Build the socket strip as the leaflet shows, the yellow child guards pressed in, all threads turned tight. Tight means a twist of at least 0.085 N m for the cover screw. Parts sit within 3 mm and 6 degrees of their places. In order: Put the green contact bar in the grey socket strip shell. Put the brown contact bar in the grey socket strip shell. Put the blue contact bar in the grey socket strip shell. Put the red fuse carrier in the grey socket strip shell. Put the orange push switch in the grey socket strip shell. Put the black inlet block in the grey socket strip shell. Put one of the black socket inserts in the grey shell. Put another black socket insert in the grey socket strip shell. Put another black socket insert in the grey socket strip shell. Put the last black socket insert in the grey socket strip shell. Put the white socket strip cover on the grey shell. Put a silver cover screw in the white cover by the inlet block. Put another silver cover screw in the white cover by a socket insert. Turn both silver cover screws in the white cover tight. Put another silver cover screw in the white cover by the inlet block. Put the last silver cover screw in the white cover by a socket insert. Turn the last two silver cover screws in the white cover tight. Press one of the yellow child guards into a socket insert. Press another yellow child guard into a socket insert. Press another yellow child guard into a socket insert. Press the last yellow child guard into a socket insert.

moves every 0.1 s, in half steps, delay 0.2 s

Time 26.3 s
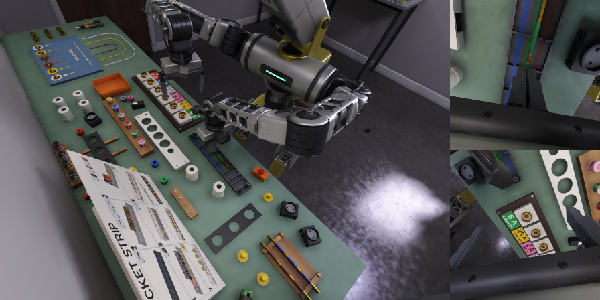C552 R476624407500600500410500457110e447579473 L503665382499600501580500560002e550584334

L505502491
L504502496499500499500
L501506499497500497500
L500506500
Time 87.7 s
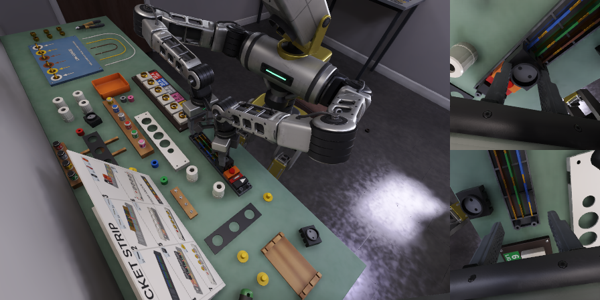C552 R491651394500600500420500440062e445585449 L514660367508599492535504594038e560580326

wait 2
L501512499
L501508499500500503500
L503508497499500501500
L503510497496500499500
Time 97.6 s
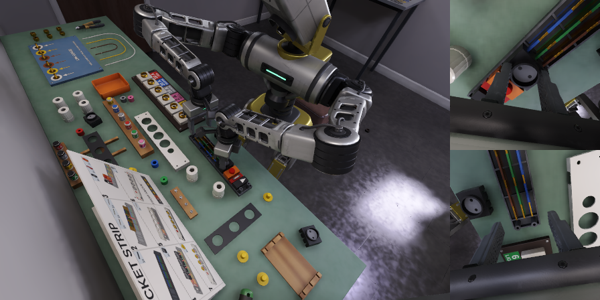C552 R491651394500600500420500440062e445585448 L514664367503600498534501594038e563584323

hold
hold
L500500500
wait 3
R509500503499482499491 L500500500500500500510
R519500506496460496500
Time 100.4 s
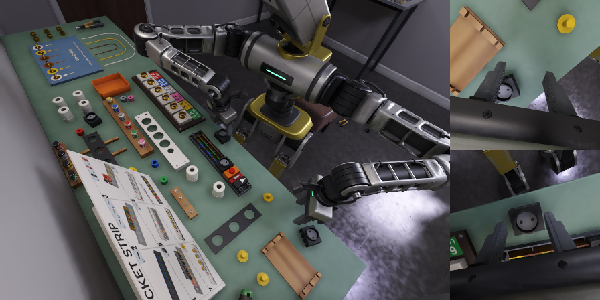C552 R514659404517598512560500420053e446595437 L571653314482598506531500595054e651596328

L529530472
L514528485
L504518496
hold
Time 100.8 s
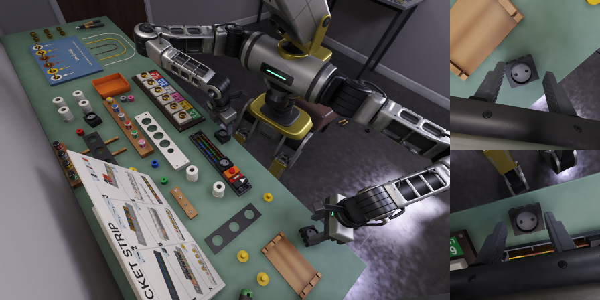C552 R514659404517598512560500420053e446595437 L578659307480598507531500595054e655599332

L500502500
hold
R500502500
R501512499
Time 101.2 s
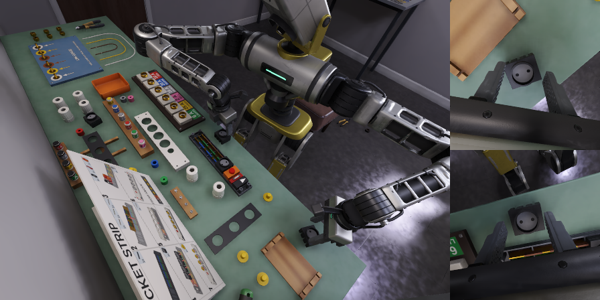C552 R514659404517598512560500420053e446595437 L578660307480598507531500595054e655599332

R501524499500498500500
R500528500
R500526500
R500516500
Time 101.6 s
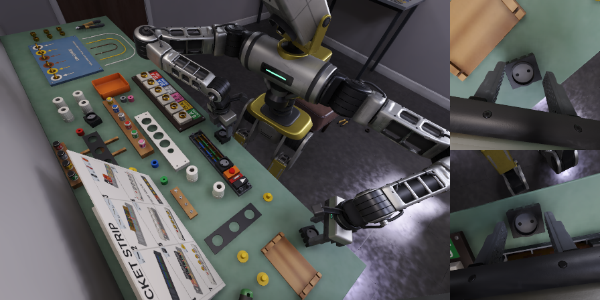C552 R514663403517598513561500421053e446597437 L578660307480598507531500595054e655599332

hold
hold
R500498500500500500478
hold
R500500500
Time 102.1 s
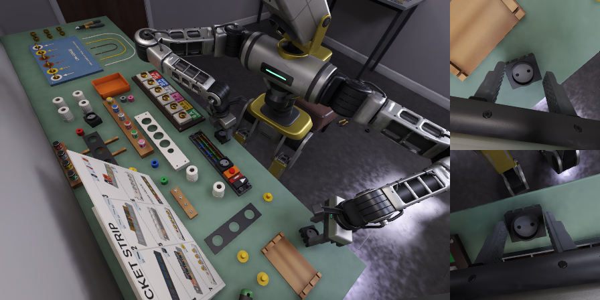C552 R514665404517598513561500421053e446598436 L578660307480598507531500595054e655599332

hold
hold
R500500500500500500493
R500500500500500500504
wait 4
R500480500
R500456500e501466501
R500430497500504500500e502452507
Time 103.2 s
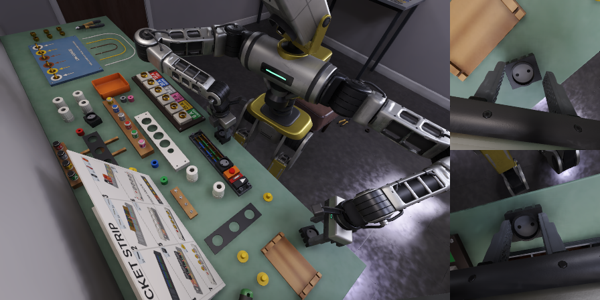C552 R514665404517598513561500421038e446598437 L578660307480598507531500595054e655599332

R498418493500512500500 L500500500
R496432477501536501500
R494452462501562501500
R493474455501576499500
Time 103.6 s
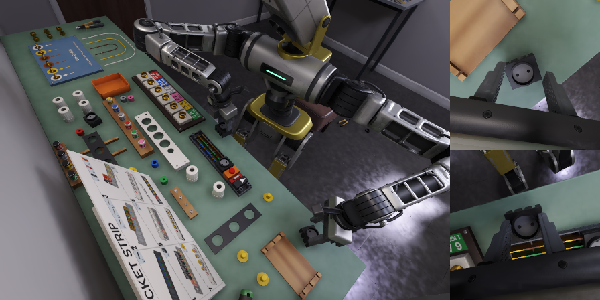C552 R514650402517598511555500417038e446588439 L578660307480598507531500595054e655599332

R490486452499578499500e502484507
R488496451499578499500e503482503
R490500452500576500500e503488494
R490502452500576500500e505490488
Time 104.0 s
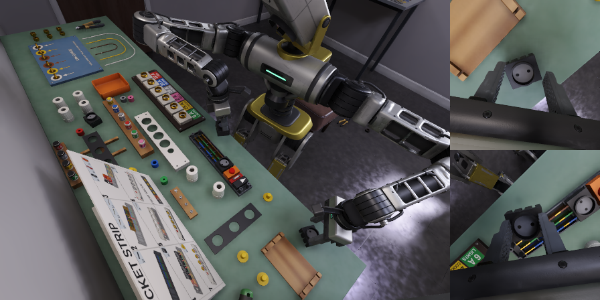C552 R512644392521598501503500400038e446584440 L578659307480598507531500595054e655599332

R488504454500578500500
R487510452499578501500
R487520455499574501500
R492536465500556500500
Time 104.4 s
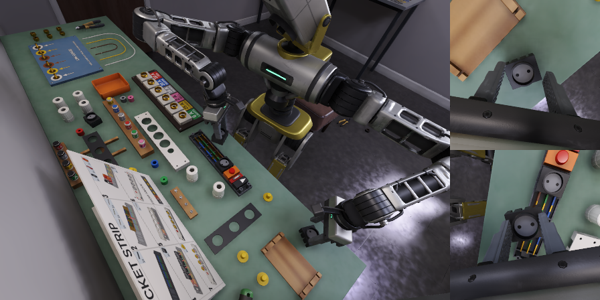C552 R509645382518598489448500415038e447583437 L578660307480598507531500595054e655599332

R495546479500538500500
R498546490499520499500e502518486
R497536497e501510496
R500520500500500500500e500506497
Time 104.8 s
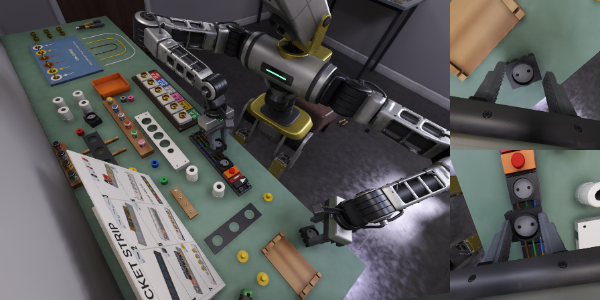C552 R508653376512598484421500439038e448585432 L578660307480598507531500595054e655599332

R500506500
hold
hold
hold
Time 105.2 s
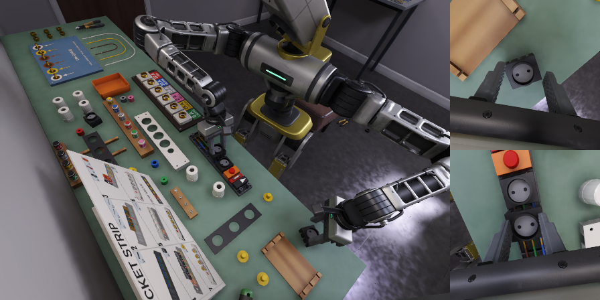C552 R507657375512598483420500440038e448586432 L578659307480598507531500595054e655599332

R499502501494498495500
R499506501487498491500
R497510503488500492500
R499510501
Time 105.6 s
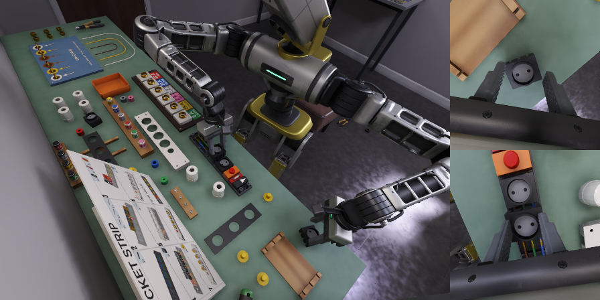C552 R507658376516596479420500439038e447588435 L578660307480598507531500595054e655599332

R500510500
R501510499
R500510500
R500510500
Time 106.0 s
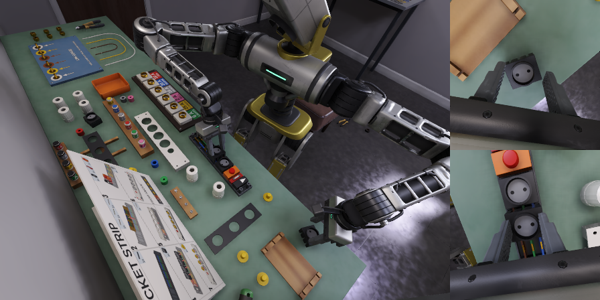C552 R507660376517596477420500440038e446590436 L578660307480598507531500595054e655599332

R500508503
R500504503
R499502501503500503500
R500504500510500507500
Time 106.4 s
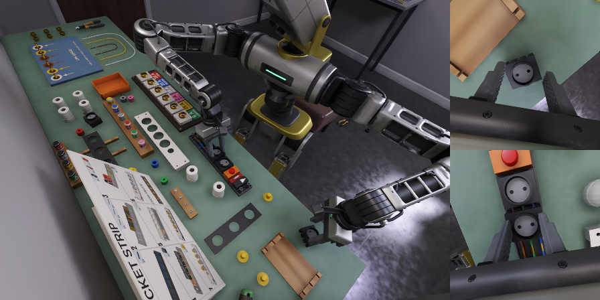C552 R507662376517596477420500440038e446591436 L578660307480598507531500595054e655599332

R500506497513500509500
R501508499
R500508500503500503500
R500508500
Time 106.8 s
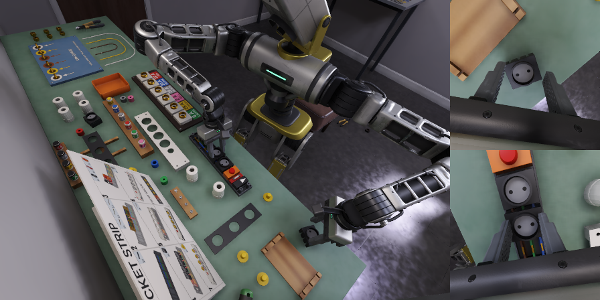C552 R507663376512598483420500439038e448590431 L578660307480598507531500595054e655599332

R500508500
hold
hold
L501512499
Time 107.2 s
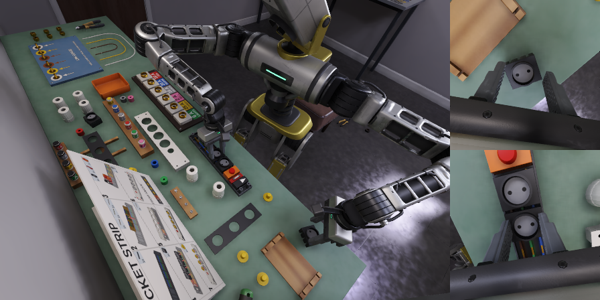C552 R507664376512598484420500440038e448591430 L578659307480598507531500595054e655599332

L504524498
L504528498
L503524500
L501514501
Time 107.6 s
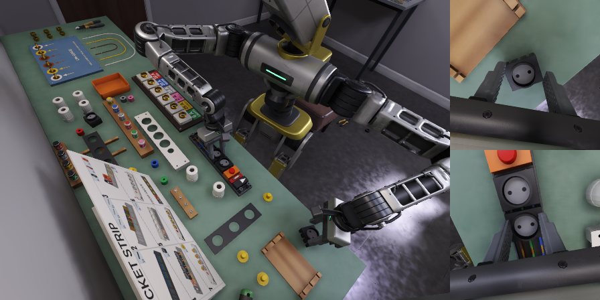C552 R507664376512598484420500440038e448591430 L579663306480598507531500595054e655599332

L500504500
hold
R499502501500500500510 L500500500500500500478
hold
hold
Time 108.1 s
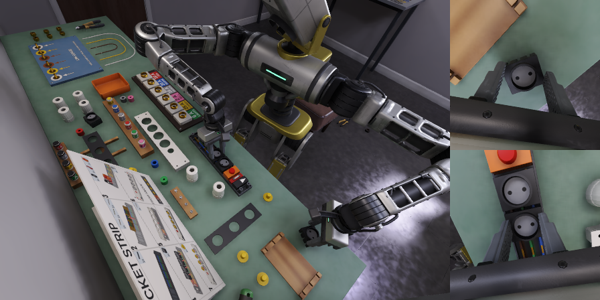C552 R507664376512598484420500440038e448591430 L579665307480598507531500595054e655600332

hold
hold
L500500500500500500493
L500500500500500500504
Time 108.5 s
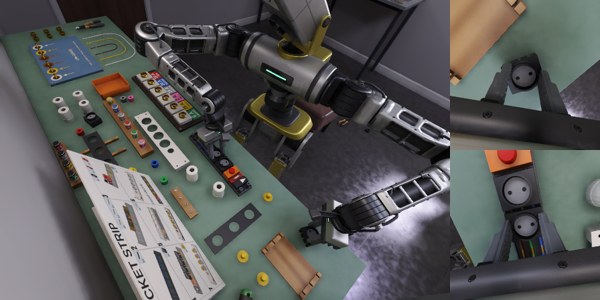C552 R507664376512598484420500439040e448591431 L579665307480598507531500595038e655600332

hold
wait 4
R501480499 L499480499
R496460502 L499456499
R472448510500504500500 L497430503500502500500
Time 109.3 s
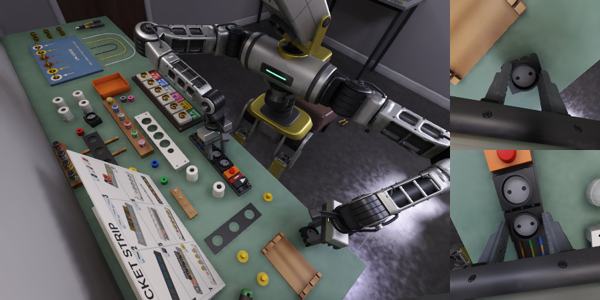C552 R507663376512598484420500440048e448590431 L579664306480598507531500595038e655600332

R445446518500510500506 L489416512500506500500
R416460526500516500500e482482587 L463426537500516500500
R396480532500518500500e483496604 L439452563500526500500
R387494537500520500500e488510607 L421476579501532499500e446464455
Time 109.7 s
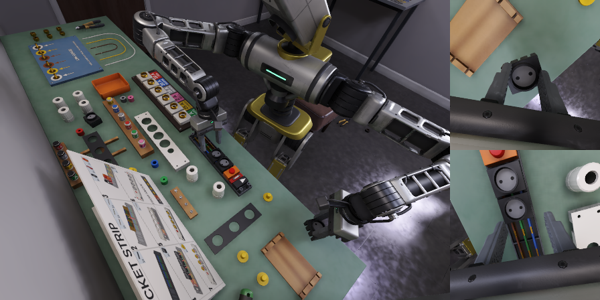C552 R496652379511598483416499445054e445585444 L576648310480598507536500593038e654598331

R385498535500520500500e495516599 L415490585500534500500e433456451
R385500535500520500500e502516589 L414496587500534500500
R385500535500520500500 L414500589501536501500
R385500535501522501500 L415502588501536501500
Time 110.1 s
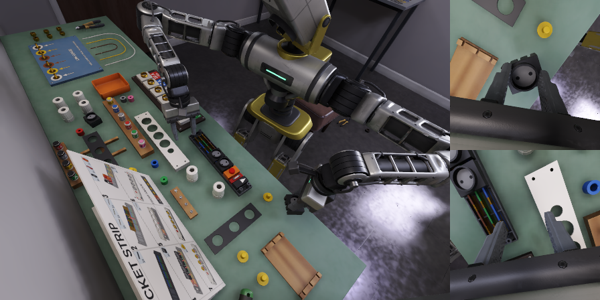C552 R472651387509598481409500458054e444588465 L558645328483598512558500582038e639589321

R387502537501522501500 L414502587501536501500
R387502537501520501500 L413500588501536501500e370466475
R385500535500520500500 L413500588501536501500e364468488
R385498535500520500500 L413500588501536501500e364478499
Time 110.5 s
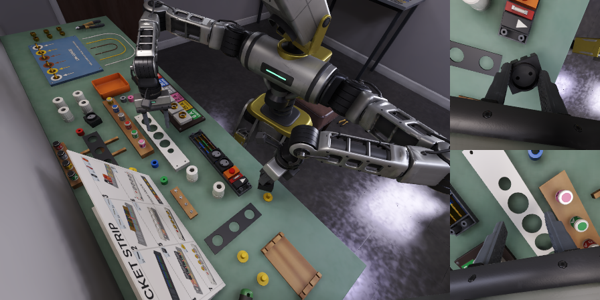C552 R447651395506598480404500473054e446592478 L540645346487598516578500563038e614582313

R387500534500520500500 L414500587501536501500e363488512
R387500534500520503500 L413500585501536501500e366494523
R387500537500522503500 L413500585501536501500e372500534
R387500537501522501500 L415502585501534501500e380506544
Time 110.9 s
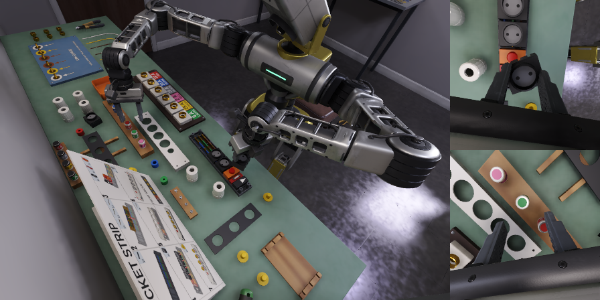C552 R422651402503598479401500487054e447593481 L521645365492598519592499540038e584578315

R388500535500520500500 L419506581501532501500e391510549
R389502534500520500500 L433512566500528503500
R394508532500520503500 L448522550500522503500
R413516526500516503500 L464534532501514501500
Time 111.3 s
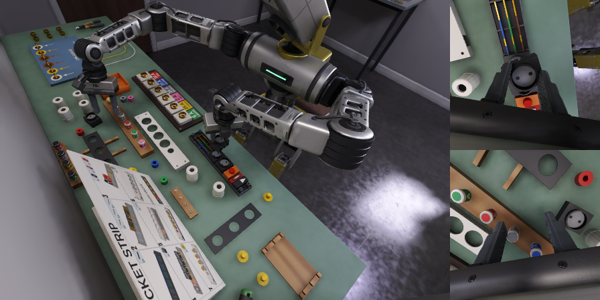C552 R398652410500598479400501503054e445593476 L505646382497598521599499517038e561580326

R433524519500512500500 L478544518500508500500
R459530511501508501500 L490546507
R479530505 L496538502
R492518500e500502492 L500520500
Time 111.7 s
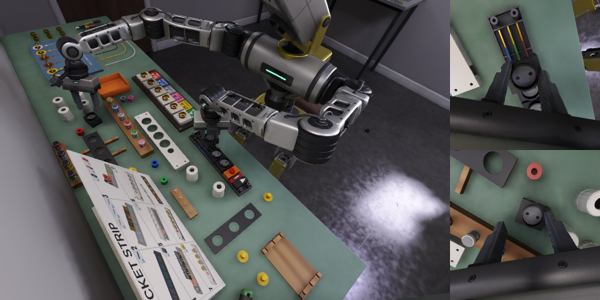C552 R383656415498598480401501512054e444596467 L499655387499598521600499509038e553586330

Re501498499 L501506499
R500500500
hold
L500500500
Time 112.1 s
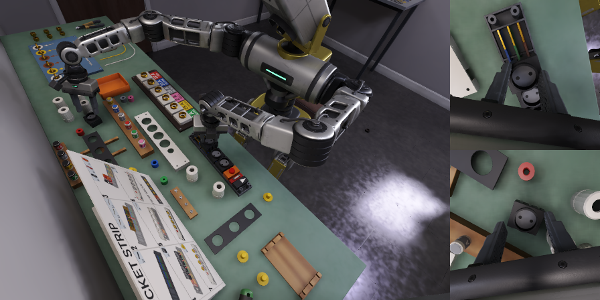C552 R382659415497598480401500512054e443596466 L499658387498598521600500510038e553587330

hold
L500502500497502497500
L499504501491502495500
L497506503488502492500
L497508503491502495500e481492521
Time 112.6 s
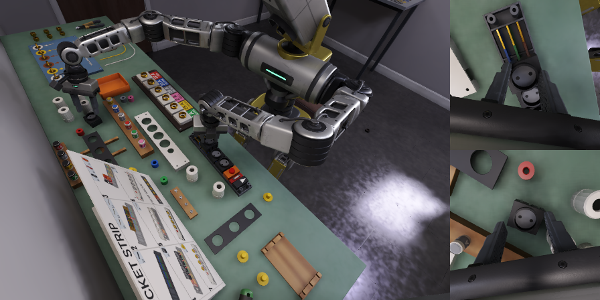C552 R382659415497598480401500512054e443596466 L499658387500598518600498509038e552587331

L499510501e490496510
L500512500
L501512501
L501510501
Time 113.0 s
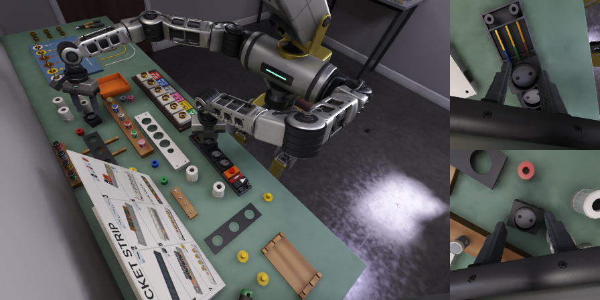C552 R382659415497598480401499512054e443596466 L499660388503599515600496508038e549586334

L500510500
L499506501
L497502503
L499502501506500503500
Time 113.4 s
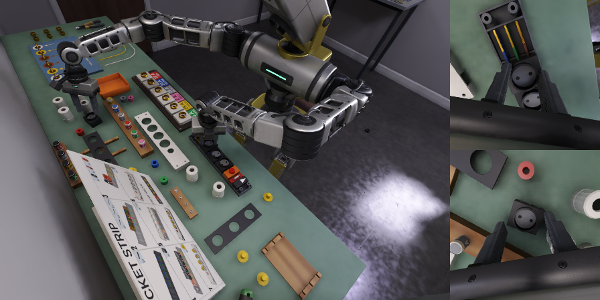C552 R382659415497598480401500512054e443596466 L499662388503599515600496508038e549588334

L501504499512500508500
L501506499513500509500
hold
L500506500
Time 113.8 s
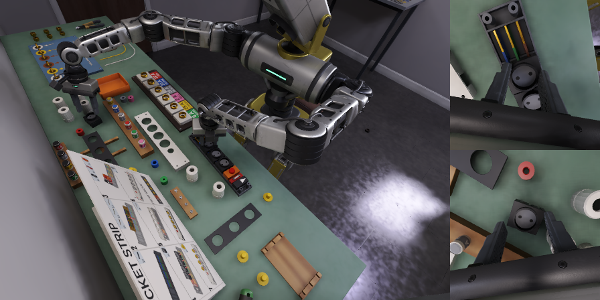C552 R382659415497598480401500512054e443596466 L499663388499598521600500508038e552590330

L500508500
L500508500
hold
hold
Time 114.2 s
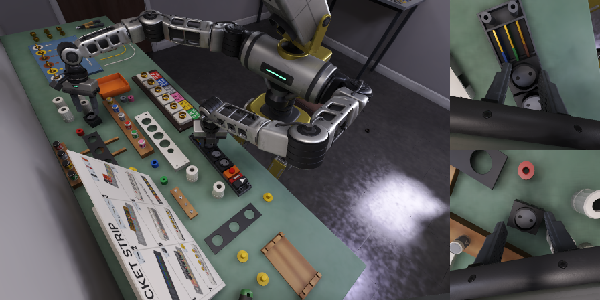C552 R382659415497598480401499512054e443596466 L499664388498598521600500508038e552591330

R500512497
R500524494
R501530496
R501528499
R500516500
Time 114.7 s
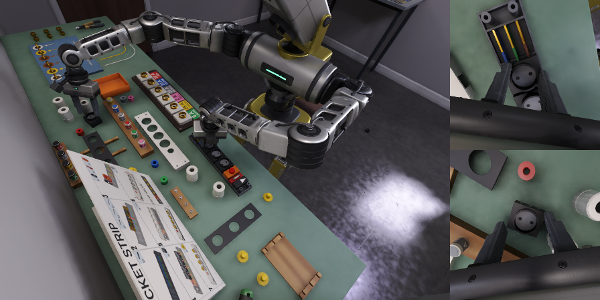C552 R382662414497598480401500513054e443598465 L499664388498598521600500508038e552591330

hold
hold
R500500500499500499478 L500502500500500500510
hold
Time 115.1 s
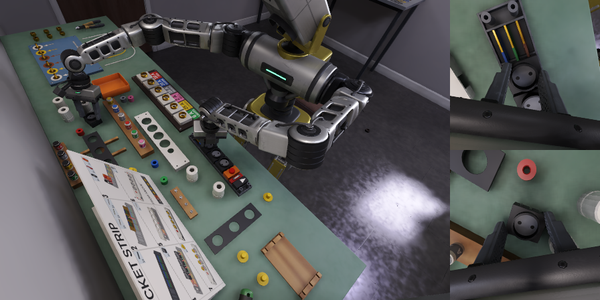C552 R383665414497598480401500512054e443599465 L499664388498598521600500508038e552591330

L500502500
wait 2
R499500499500500500493
R499500499500500500504
hold
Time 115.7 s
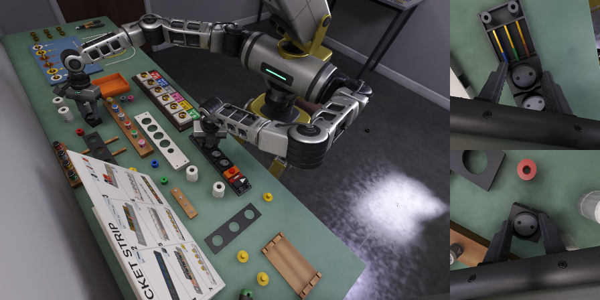C552 R383665414498598479401500512038e443599465 L499664388498598521600500508048e552591330

hold
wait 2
R500480500 L500482500
R500456500 L498460496500496500500
R504430498e503468511 L495446473497474500500e518460492
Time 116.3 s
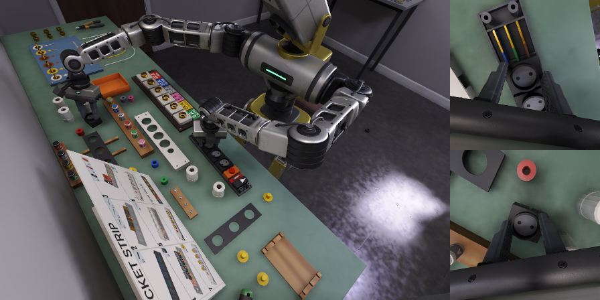C552 R382664414498598479401500512038e443598465 L499663388499598521600500508048e552590330

R515418498500496500500e505462518 L490446447496450499474e529452486
R548428493500484500500 L485462428494434497500e533458485
R582450486500472500500 L484480420493424496500
R605474481500464500500 L484492417493422496500
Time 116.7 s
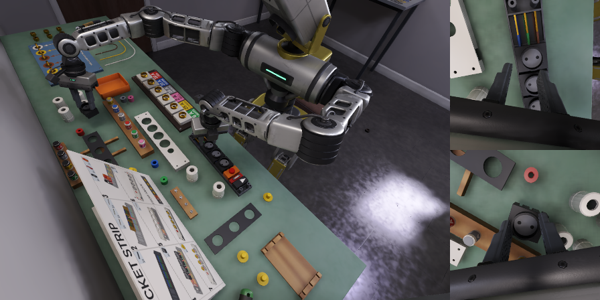C552 R387648413498598479400500507038e444592470 L497653378493598517592500539022e558581328

R618490479501460499500 L483496416494422495500
R622498480501458499500 L484500414494422495500e511484497
R622500480500456497500 L484502417496422493500e508484500
R621500479499456499500 L486502418497422494500e504490501
